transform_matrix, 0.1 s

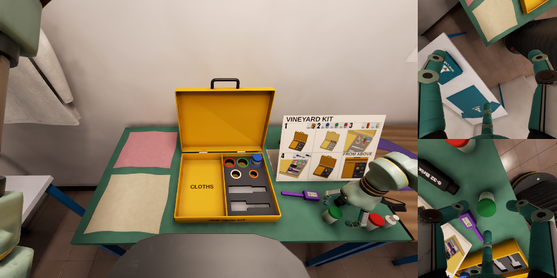R 346 -464 103, 0 0 -100, -51 86 0, 73, tips 0 -44 147, 39 22 146, -39 23 147. L 326 452 598, 0 0 -100, 0 -100 0, 142, tips 0 82 147, 71 -41 147, -71 -41 147. Base. Head 0 46. Camera 105 -2 707, 69 0 -72, 0 -100 0
right matrix: -0.860 -0.510 -0.001 0.346 -0.510 0.860 -0.003 -0.464 0.002 -0.002 -1.000 0.103; gripper: 0.073; thumb: 0.000 -0.044 0.147; index: 0.039 0.022 0.146; middle: -0.039 0.023 0.147
left matrix: 1.000 0.000 -0.001 0.326 0.000 -1.000 0.002 0.452 -0.001 -0.002 -1.000 0.598; gripper: 0.142; thumb: 0.000 0.082 0.147; index: 0.071 -0.041 0.147; middle: -0.071 -0.041 0.147
base: 0.000 0.000 0.000
head: -0.001 0.803

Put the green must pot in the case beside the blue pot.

right matrix: -0.861 -0.509 -0.002 0.347 -0.509 0.861 -0.004 -0.465 0.003 -0.003 -1.000 0.082; gripper: 0.065; thumb: 0.000 -0.039 0.147; index: 0.035 0.020 0.146; middle: -0.035 0.020 0.147
left matrix: 1.000 0.000 -0.001 0.326 0.000 -1.000 0.001 0.452 -0.001 -0.001 -1.000 0.598
head: 0.000 0.802
